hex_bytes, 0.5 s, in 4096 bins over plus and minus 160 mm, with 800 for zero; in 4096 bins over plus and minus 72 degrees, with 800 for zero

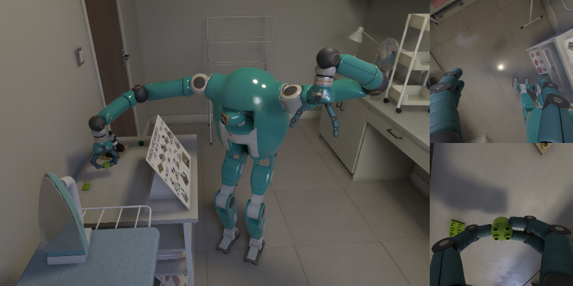R -537 813 1206, 0 100 0, 84 0 54, 23, tips 0 -21 128, 12 18 130, -12 19 130. L 340 466 923, -10 97 -20, -89 0 46, 126, tips 0 75 145, 12 -74 147, -12 -74 147. Base. Camera 1618, 0 49 87, 100 1 0

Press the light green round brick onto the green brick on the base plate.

C72B6B5698047F59F0F06800800800800800800800800800800800800800800800000800800800800800800800800800800800800
